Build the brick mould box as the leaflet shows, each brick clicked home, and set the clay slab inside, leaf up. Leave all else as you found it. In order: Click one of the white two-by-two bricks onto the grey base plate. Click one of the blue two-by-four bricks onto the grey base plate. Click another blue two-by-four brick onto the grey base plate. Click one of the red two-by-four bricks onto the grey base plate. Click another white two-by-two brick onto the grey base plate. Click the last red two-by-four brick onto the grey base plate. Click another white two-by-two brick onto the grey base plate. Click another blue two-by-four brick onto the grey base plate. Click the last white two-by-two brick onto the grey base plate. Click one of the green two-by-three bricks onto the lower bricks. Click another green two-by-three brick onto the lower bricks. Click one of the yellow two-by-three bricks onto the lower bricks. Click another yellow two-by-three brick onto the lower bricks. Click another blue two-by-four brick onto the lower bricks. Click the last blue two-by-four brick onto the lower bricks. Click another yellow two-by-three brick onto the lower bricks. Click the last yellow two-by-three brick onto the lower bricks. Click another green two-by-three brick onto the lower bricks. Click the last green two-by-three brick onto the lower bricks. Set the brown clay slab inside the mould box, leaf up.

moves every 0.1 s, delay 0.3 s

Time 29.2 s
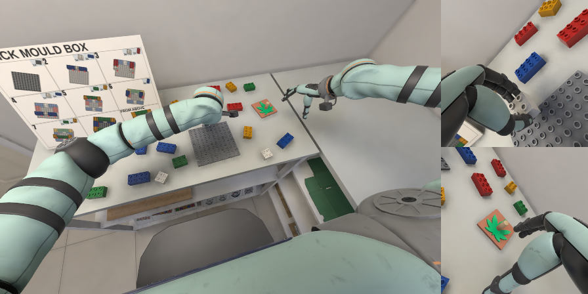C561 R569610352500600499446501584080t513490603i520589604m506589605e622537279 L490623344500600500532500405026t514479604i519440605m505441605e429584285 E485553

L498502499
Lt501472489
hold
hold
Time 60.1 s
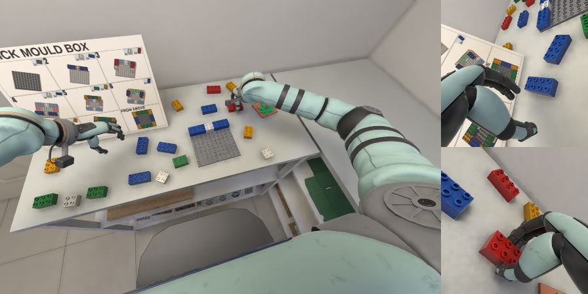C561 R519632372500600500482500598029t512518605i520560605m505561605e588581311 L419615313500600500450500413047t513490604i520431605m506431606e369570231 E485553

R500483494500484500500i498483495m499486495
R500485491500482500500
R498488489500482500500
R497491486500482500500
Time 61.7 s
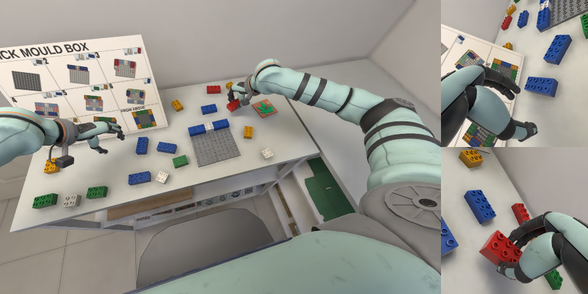C561 R518621365499600500440500580025t512521604i520559605m505560605e596573309 L419615313500600500450500413047t513490604i520431605m506431606e369570231 E485553

R497499484499482501500
R498499483499482501500
R497499483499482501500
R497499484499482500500
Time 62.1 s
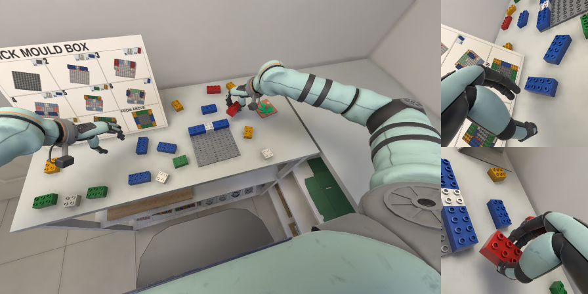C561 R517621360499600500425499566025t512521604i520559605m505560605e599572308 L419615313500600500450500413047t513490604i520431605m506431606e369570231 E485553

R497498484499482500500
R497498484499482501500
R498499483499482501500
R498499483499482500500
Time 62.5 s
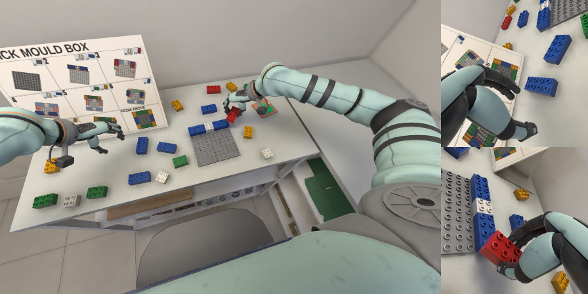C561 R515621353498600499410499543025t512521604i520559605m505560605e600571307 L419615313500600500450500413047t513490604i520431605m506431606e369570231 E485553

R497499484499482500500
R497499484499483500500
R497499484499482500500
R497501484499482500500
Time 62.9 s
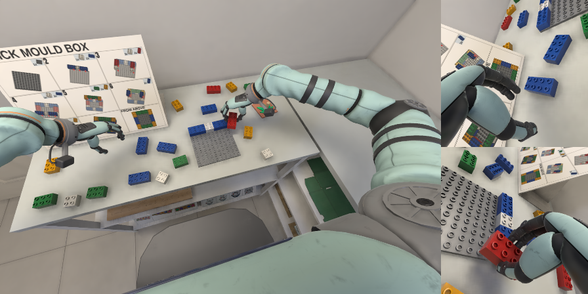C561 R514621346498600497401499516025t512521604i520559605m505560605e600572307 L419615313500600500450500413047t513490604i520431605m506431606e369570231 E485553

R498506487500483500500
R499511491500485500500
R499515495500491500500
R500516498
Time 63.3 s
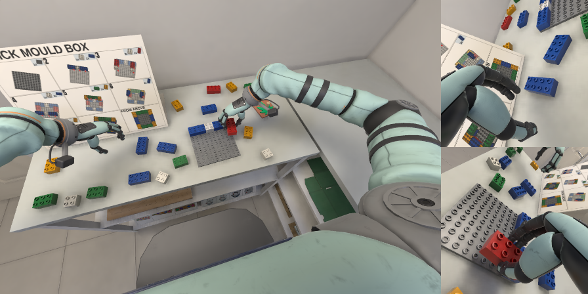C561 R512622338499600496401498485025t512521604i520559605m505560605e598574308 L419615313500600500450500413047t513490604i520431605m506431606e369570231 E485553

R500509499
hold
R501499499
hold
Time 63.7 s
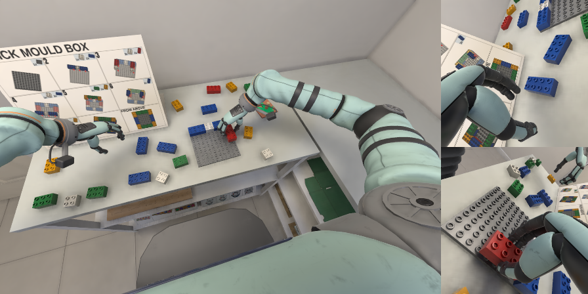C561 R512628336500600496404498471025t512521604i520559605m505560605e595578308 L419615313500600500450500413047t513490604i520431605m506431606e369570231 E485553

R500499500
R499499504
R498499506500501500500
R498499504
R499499501
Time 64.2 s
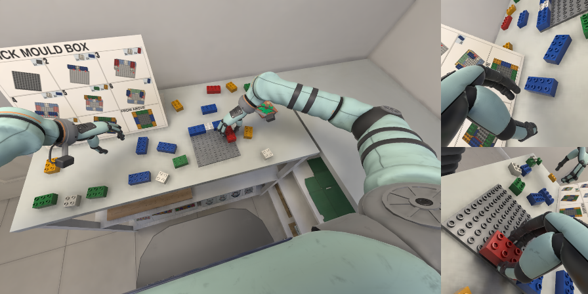C561 R512629336500600496404499471025t512521604i520559605m505560605e595578308 L419615313500600500450500413047t513490604i520431605m506431606e369570231 E485553

R500500499
R500501499
R500501499
R501501499
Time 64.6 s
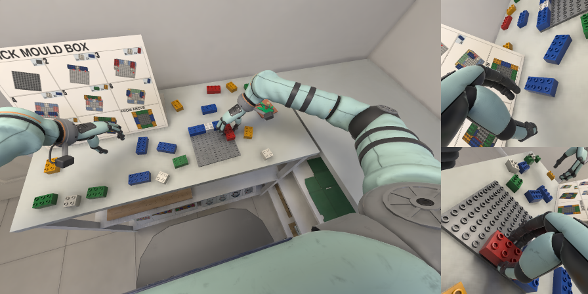C561 R511629338500600496404499472025t512521604i520559605m505560605e593579309 L419615313500600500450500413047t513490604i520431605m506431606e369570231 E485553

R501504499
R501507499
R501511499
R501514499
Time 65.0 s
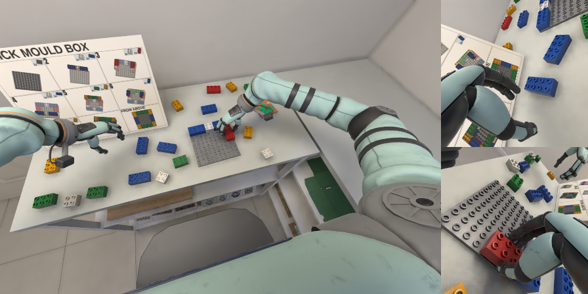C561 R511630338499600496404498472025t512521604i520559605m505560605e593579309 L419615313500600500450500413047t513490604i520431605m506431606e369570231 E485553

R501512500
hold
hold
R502504500t503523493i498489497m500490497
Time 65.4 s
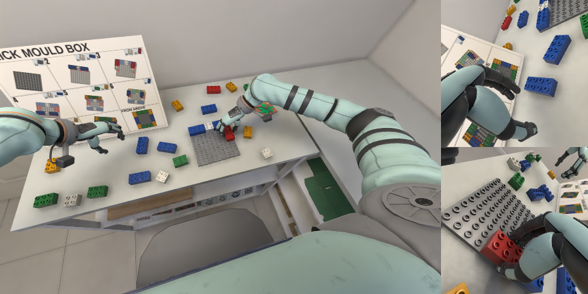C561 R511632339499600496404498472025t512520604i520558605m505559604e593581310 L419615314500600500450500413047t513490604i520431605m506431606e369570232 E485553

R502498499t501508498i499496499m500497499
R501497499t500499500i500501500m500501500
Rt500499500
R501496499t500498500i500501500m500502500
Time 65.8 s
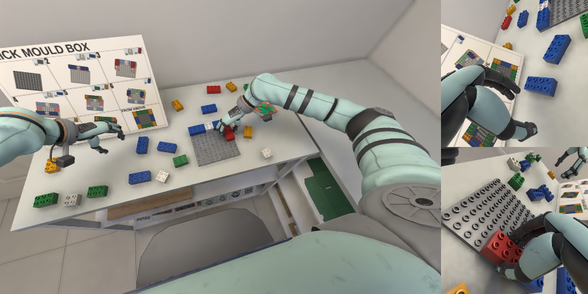C561 R511632339499600496404498472025t512520604i520558605m505559604e593580310 L419616314500600500450500413047t513490604i520431605m506431606e369570232 E485553

R501493499t500498500i500502500m500502500
R501487499t500494500i500506500m500506500
R502480498t501491500i500509500m500508501
R507476495500499500500t501493500i500507500m500506501e507483502
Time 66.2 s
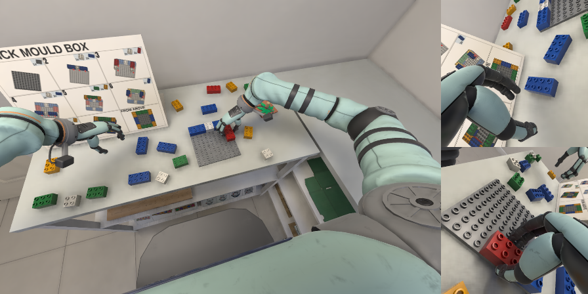C561 R511631338500600496404498472031t512517604i520560605m505561604e593580309 L419615313500600500450500413047t513490604i520431605m506431606e369569231 E485553

R514475490501497500500t501498500i500502500m500501500
R525482483501496500500t500497500i500503500m500503500
R536492477500495500500t500498500
R541497474500494500500
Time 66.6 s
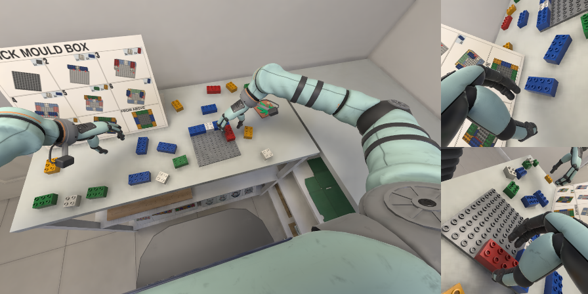C561 R513622337500600497404499471046t512510604i520568605m505568605e596575309 L419615313500600500450500413047t513490604i520431605m506431606e369570231 E485553

R541499474501494500500m500501500
R539499475501495500500
R535500477500496500500
R530502481500496500500
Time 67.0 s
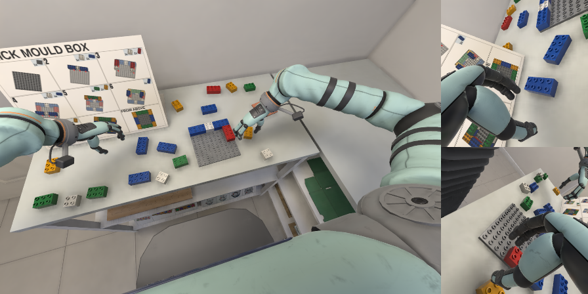C561 R528619327500600499407499463049t512508604i520570605m505571605e608568301 L419615313500600500450500413047t513490604i520431605m506431606e368570231 E485553

R525504484500496499500
R516508489
R508511495500499500500
R503508498500499500500
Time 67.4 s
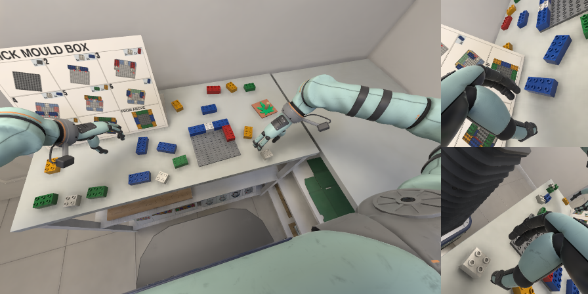C561 R543620318499600501409500458050t513508604i520570605m505571605e619560290 L419615314500600500450500413047t513490604i520431605m506431606e368570231 E485553

hold
hold
hold
hold
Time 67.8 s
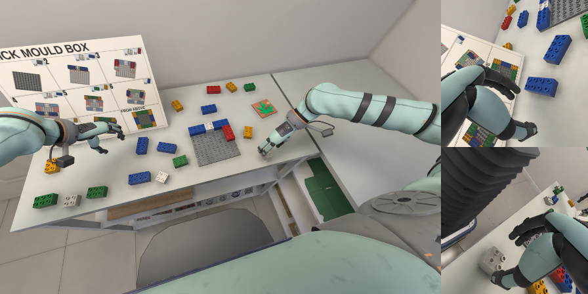C561 R546624316500600500410500456050t513508604i520570605m505571605e621559286 L419615314500600500450500413047t513490604i520431605m506431606e368570231 E485553

hold
hold
R499499499
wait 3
R500506500t500502500i500499500
R499513502t500508500i500496500m500497500
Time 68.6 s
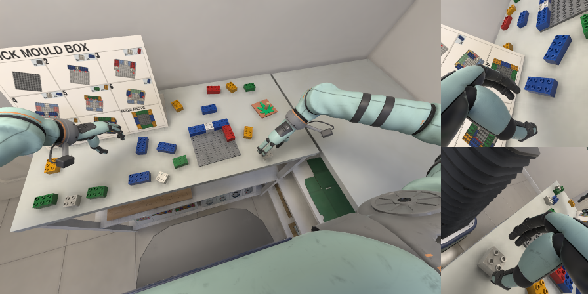C561 R546624316500600500410500456050t513508604i520570605m505571605e621559287 L419615314500600500450500413047t513490604i520431605m506431606e368570231 E485553

R499515501t500503500i500497500m500498500
R500514500t500504500m500498500
R500510499500500500500t501513498i499493499m500493499
R500506498t500504500i500495500m500495500
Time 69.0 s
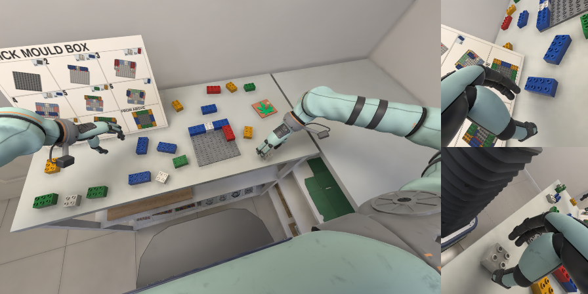C561 R546627317500600500410500456047t513510604i520569605m505570605e620562287 L419615314500600500450500413047t513490604i520431605m506431606e368570231 E485553

Rt500503500i500495500m500495500
Rt500501501i500496501m500496501
Ri500496500m500496500
Rt500503500i500495500m500495500
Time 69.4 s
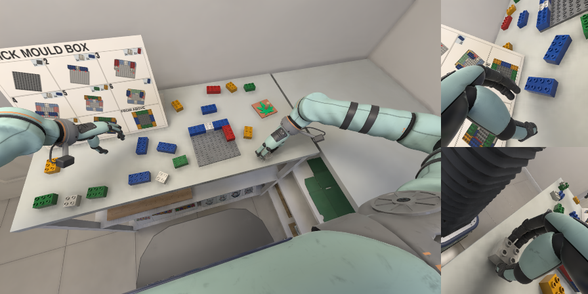C561 R545632317500600500410500456032t513519604i520563605m505564605e619566287 L419615314500600500450500413047t513490604i520431605m506431606e368570231 E485553

Rt500498500i500500499m500497500
R500498499t501512497i499494499m500495498
R500490499t502524492i499490497m500491496
R499480500t503532488i498485496m500487495
R490475502500502500500
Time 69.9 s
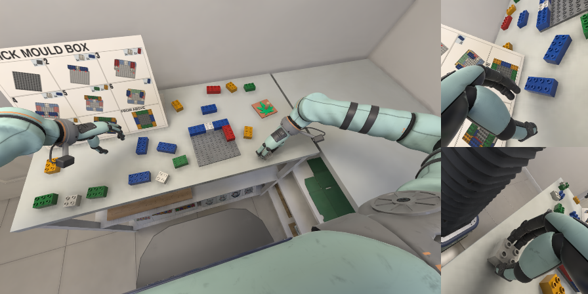C561 R545632317500600500410500456029t513518605i520560605m505560605e620566287 L419616314500600500450500413047t513490604i520431605m506431606e368570231 E485553

R478476505500504500500t503529489i498485496m499486495
R466484508500504500500
R457492511500505500500i499484496
R454496511500505501500
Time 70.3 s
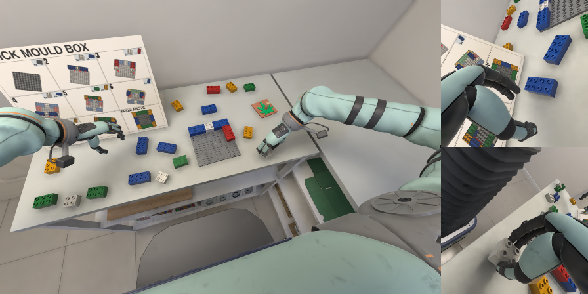C561 R544625318500600500410500457026t513521604i519559605m506560605e619562288 L419615314500600500450500413047t513490604i520431605m506431606e368570231 E485553

R457499510500505501500
R467505507501504500500
R477511505501503500500
R488515502501502501500
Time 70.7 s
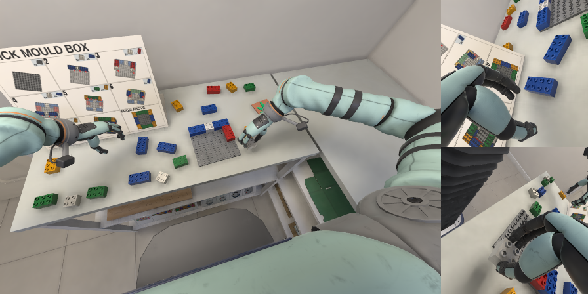C561 R526621322500600500407500463025t513521604i520559605m505559605e610569299 L419616314500600500450500413047t513490604i520431605m506431606e369570231 E485553

R497515500
R500509499
hold
hold
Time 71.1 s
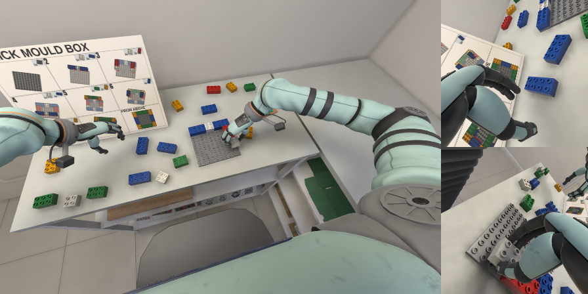C561 R515626325500600500405500468025t513521604i520559605m505559605e602575304 L419616313500600500450500413047t513490604i520431605m506431606e369570231 E485553

hold
R500499503498501500500
R499499507496501500500
R499500505
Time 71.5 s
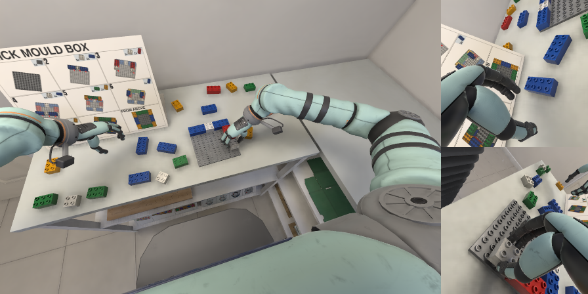C561 R515629325500600500405500468025t513521604i520559605m505559605e602577304 L419616313500600500450500413047t513490604i520431605m506431606e369570231 E485553

hold
R500500500
R501501499
R501502499
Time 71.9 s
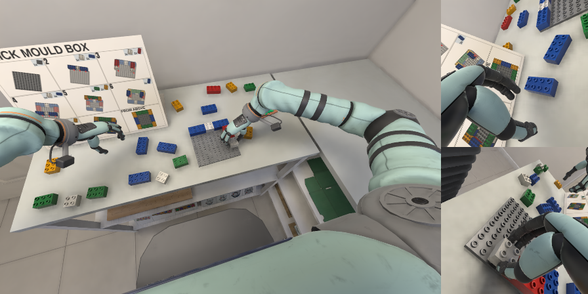C561 R515629327500600497405499469025t513521604i520559605m505559605e600577305 L419616313500600500450500413047t513490604i520431605m506431606e369570231 E485553

R500502499
R500503499
R500506499
R500508499
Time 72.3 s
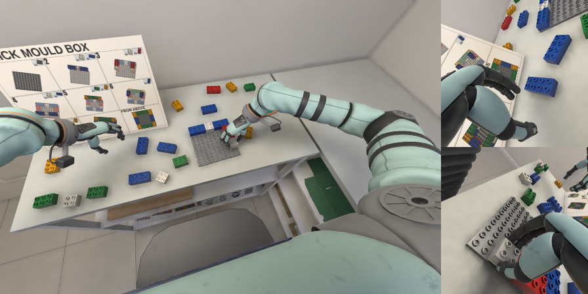C561 R515630327500600497405499469025t513521604i520559605m505559605e600578305 L419615313500600500450500413047t513490604i520431605m506431606e369570231 E485553

R501508499
hold
hold
hold
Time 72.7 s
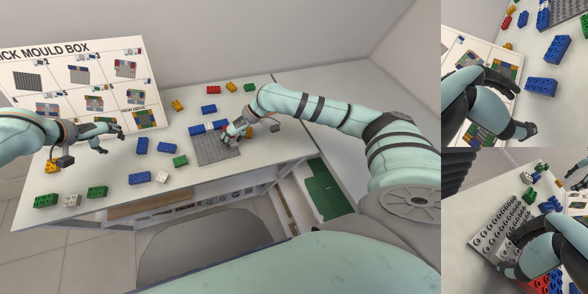C561 R514631327500600497405499469025t513521604i520559605m505559604e600579305 L419616314500600500450500413047t513490604i520431605m506431606e368570232 E485553

R501502500t502523493i499489497m500490497
R501498499t501508498i499496499m500496499
R500498499t500499500i500501500m500501500
R500498499t500499500i500501500
R501496499t500499500i500502500m500502500
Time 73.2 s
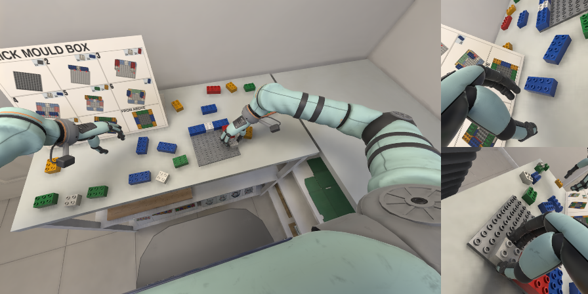C561 R515631328500600497405499469025t513521604i520559605m505559605e600579305 L419616314500600500450500413047t513490604i520431605m506431606e369570232 E485553

R501493499t500498500i500502500m500502500
R501486499t500494500i500505500m500506500
R500478500500502500500t500490500i500508500m500509500
R498475505500509500500t500493500i500506500m500506500
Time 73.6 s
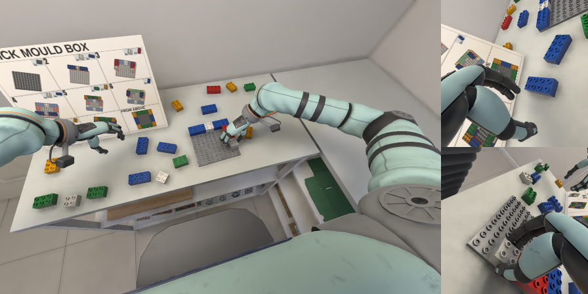C561 R515630327500600497405499469030t513518604i520561605m505561605e600578305 L419615313500600500450500413047t513490604i520431605m506431606e369570231 E485553

R497476511500515500500t500498500i500501500m500501500
R495482518500518501500t500497500i500503500m500502500
R494489523500519500500
R493494526500518500500
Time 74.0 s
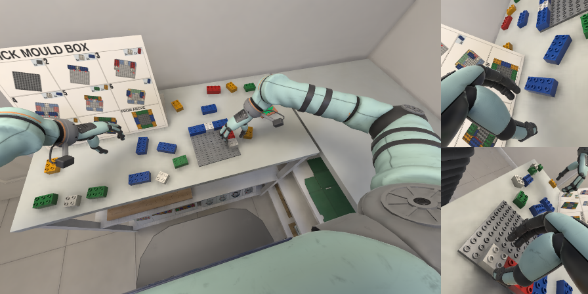C561 R514623328500600497403499475045t513511604i520568605m505569605e601573306 L419615313500600500450500413047t513490604i520431605m506431606e369570231 E485553

R493497527501518500500
R493498527501519500500
R493499527501519500500
R493499527501519500500
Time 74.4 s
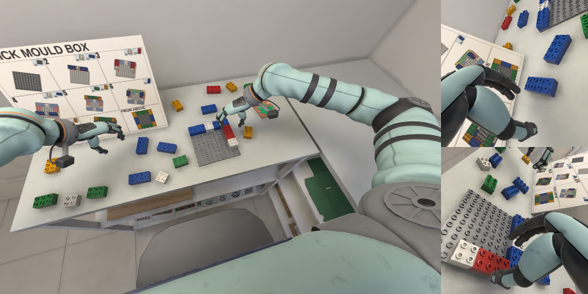C561 R512617337499600497400499499049t513509604i520570605m505570605e600571308 L419615313500600500450500413047t513490604i520431605m506431606e369570231 E485553

R493499526501518500500
R492498527502518500500
R492499527502519500500
R493499527501519500500
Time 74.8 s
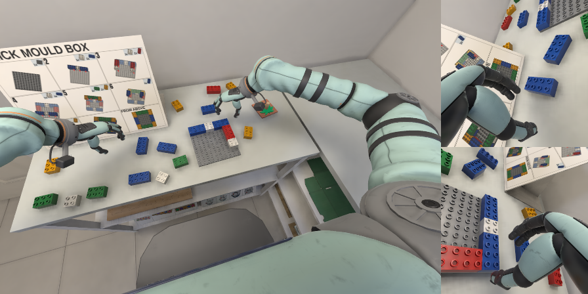C561 R509617349499600497404499527050t513508604i520570605m505570605e595571311 L419615313500600500450500413047t513490604i520431605m506431606e369570231 E485553

R493499527501519500500
R492498527501519499500
R493499527501518499500
R493499526501518499500
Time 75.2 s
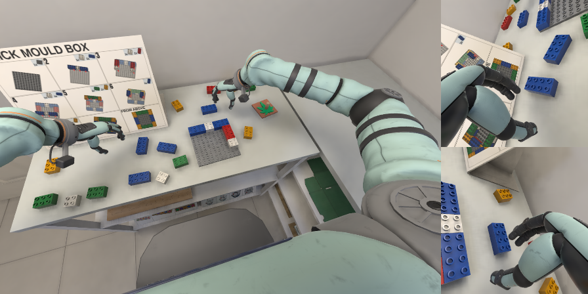C561 R505617361498600498415499553050t513508604i520570605m505570605e589571314 L419615313500600500450500413047t513490604i520431605m506431606e369570231 E485553

R493499526501519499500
R493499527501519500500
R493499527501519500500
R493499527501519499500
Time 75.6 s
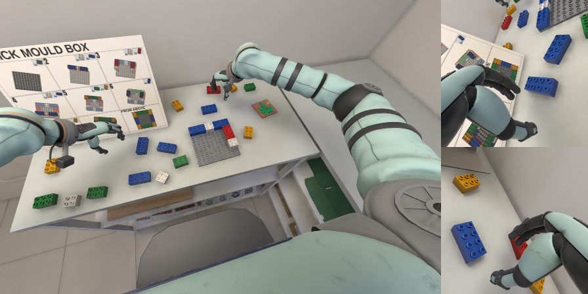C561 R502617374499600499433500575050t513508604i520570605m505570605e580571318 L419615313500600500450500413047t513490604i520431605m506431606e369570231 E485553

R493500526501519499500
R493503525501518499500
R494508523501518499500
R496513514501514499500
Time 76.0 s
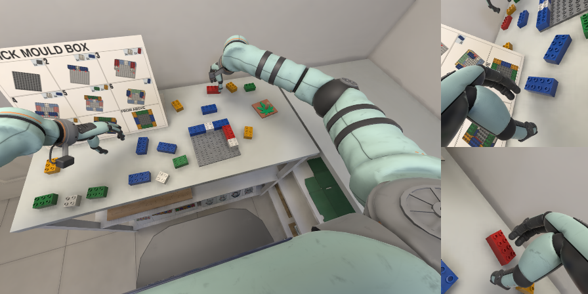C561 R498617388499600499461500592050t513508604i520570605m505570605e568571322 L419615313500600500450500413047t513490604i520431605m506431606e369570231 E485553

R498514505501509499500
R500509501501505500500
hold
hold
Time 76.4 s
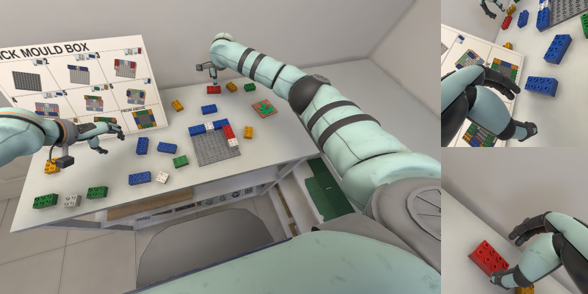C561 R495621398499600499486501599050t513508604i520570605m505570605e553571323 L419616313500600500450500413047t513490604i520431605m506431606e369570231 E485553

hold
hold
R502507499500500499500t500504500i500497500m500497500
R503514499t500505500i500498500m500498500
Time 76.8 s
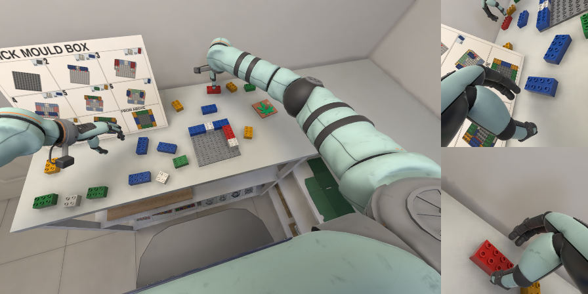C561 R495624398499600500490500600050t513508604i520570605m505570605e551572322 L419615313500600500450500413047t513490604i520431605m506431606e369570231 E485553

R503515499t500513499i499494500m500495500
R502514499t500504500i500496500
R501510499t500504500i500495500m500495500
R501505498t500502500i500495500m500495500
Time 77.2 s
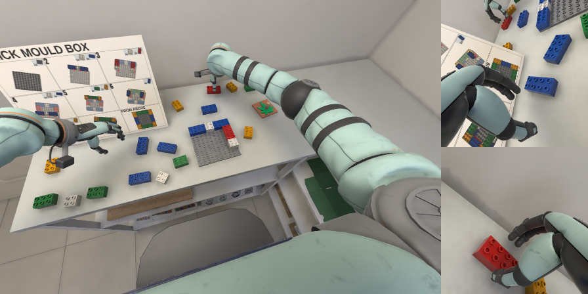C561 R496628398500600500490500600045t513511604i520568605m505569605e550573322 L419616313500600500450500413047t513490604i520431605m506431606e369570231 E485553

R501502498t500503500i500495500m500495500
R501500499t500503500i500495500m500495500
Rt500503500i500495500m500495500
Rt500499500i500497500m500495500
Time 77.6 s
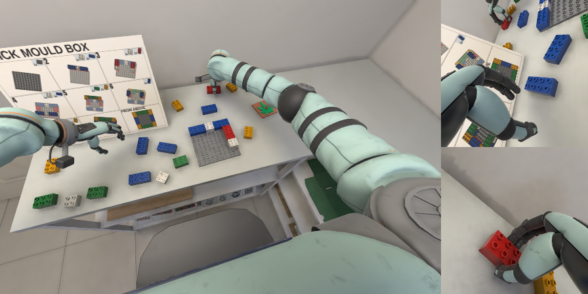C561 R496632398500600500490500599033t513517604i520562605m505563605e549575321 L419616313500600500450500413047t513490604i520431605m506431606e369570231 E485553

Rt500507499i500496499m500498499
R501496498t501519495i499492497m500493497
R501487498501498500500t503530490i498487496m499489495
R501478497501495501500t503530489i498486496m499487495
R500474492500490501500t503530489i498485496m499486495e517489504
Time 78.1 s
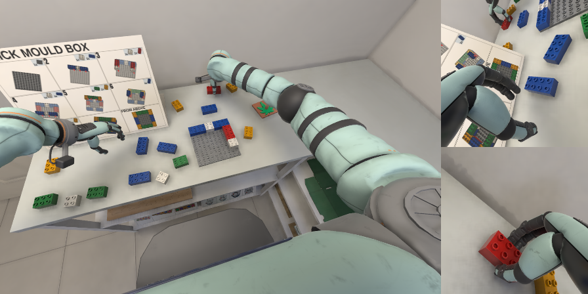C561 R496633399500600500490500600029t513517604i520558606m505558605e548576321 L419616313500600500450500413047t513490604i520431605m506431606e369570231 E485553

R500474486499484500500t503529489i498484495
R498479479499481500500
R496486475500482500500
R498493483500489500500
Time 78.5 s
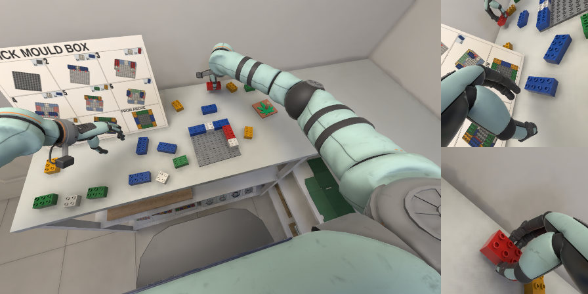C561 R495625397500600501482499598026t513520604i520559605m505559605e554573322 L419616313500600500450500413047t513490604i520431605m506431606e369570231 E485553

hold
R500499498499499501500
hold
R501498498499499500500
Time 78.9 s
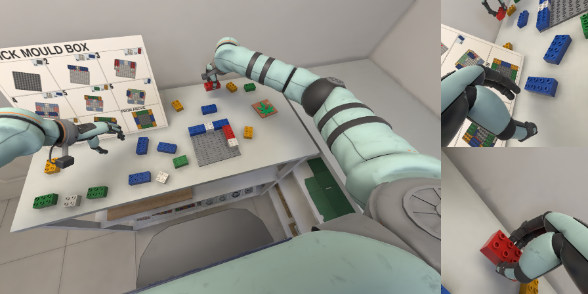C561 R494619389500600501459499591025t513520604i519558605m505558605e563571322 L419615313500600500450500413047t513490604i520431605m506431606e369570231 E485553

R500498493500496500500
R498497487500492500500
R498497484500490500500
R498497484500490500500
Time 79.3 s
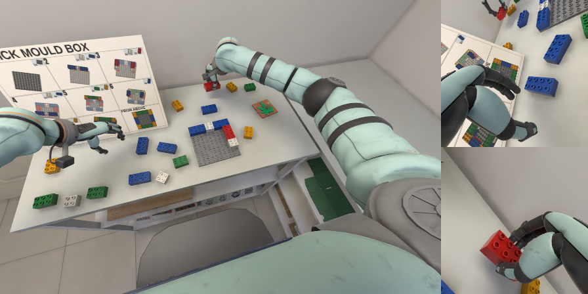C561 R494619389500600500458500591025t513520604i519558605m505558605e563571322 L419616313500600500450500413047t513490604i520431605m506431606e369570231 E485553

R498498484500490500500
R498499485500491500500
R498499485499491501500
R498498484499490501500
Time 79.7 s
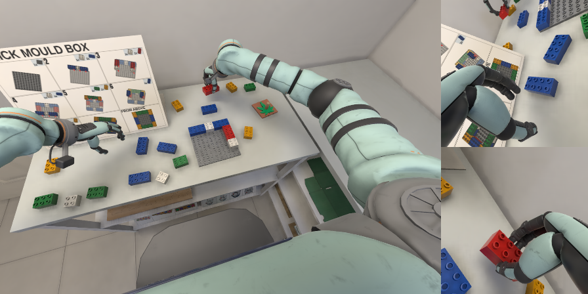C561 R493619384500600500448500585025t513520604i519558605m505558605e567572322 L419616313500600500450500413047t513490604i520431605m506431606e369570231 E485553

R498498484500490500500
R498499484500490500500
R497499484499490500500
R497498484499490500500
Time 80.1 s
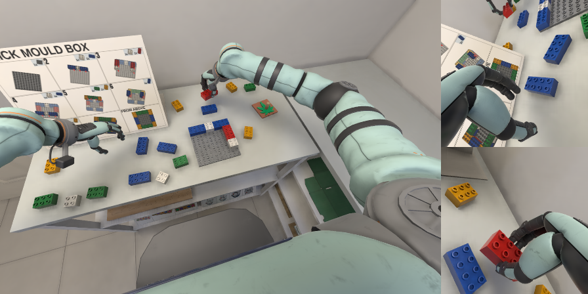C561 R491619376499600500434500575025t513520604i519558605m505558605e571573321 L419616313500600500450500413047t513490604i520431605m506431606e369570231 E485553

R498499484500490500500
R498499485500491500500
R498499485499491500500
R498499484500490500500
